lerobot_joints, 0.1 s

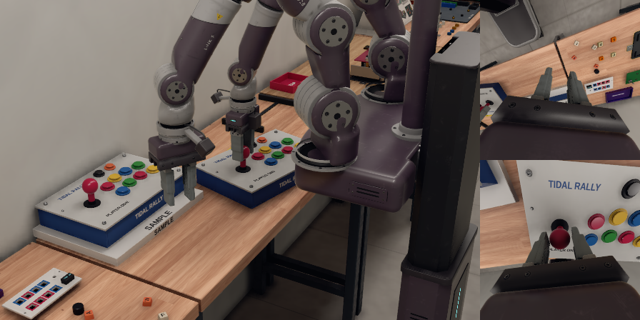R joints -18 22 48 87 0 22 -163, 401 -81 109, 0 0 -100, 0 -100 0, 45. L joints 44 5 23 120 0 32 -75, 269 393 249, 0 0 -100, 50 86 0, 32. Torso joints 839. Base. Camera -410 1328 893, 45 -77 -44, -87 -50 -1
{"right_j1.pos": -17.5, "right_j2.pos": 22.1, "right_j3.pos": 48.2, "right_j4.pos": 87.2, "right_j5.pos": -0.1, "right_j6.pos": 22.3, "right_j7.pos": -162.6, "right_grip.pos": 48, "left_j1.pos": 44.4, "left_j2.pos": 4.8, "left_j3.pos": 22.9, "left_j4.pos": 120.3, "left_j5.pos": 0.3, "left_j6.pos": 31.8, "left_j7.pos": -74.8, "left_grip.pos": 34, "t1.pos": 838.6, "forward.pos": 0.0, "left.pos": 0.0, "turn_left.pos": 0.0}

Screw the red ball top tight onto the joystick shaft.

{"right_j1.pos": -17.5, "right_j2.pos": 22.1, "right_j3.pos": 48.2, "right_j4.pos": 87.2, "right_j5.pos": -0.1, "right_j6.pos": 22.4, "right_j7.pos": -163.5, "right_grip.pos": 48, "left_j1.pos": 44.4, "left_j2.pos": 4.8, "left_j3.pos": 22.9, "left_j4.pos": 120.3, "left_j5.pos": 0.3, "left_j6.pos": 31.8, "left_j7.pos": -74.8, "left_grip.pos": 34, "t1.pos": 838.6, "forward.pos": 0.1, "left.pos": -0.2, "turn_left.pos": 0.0}
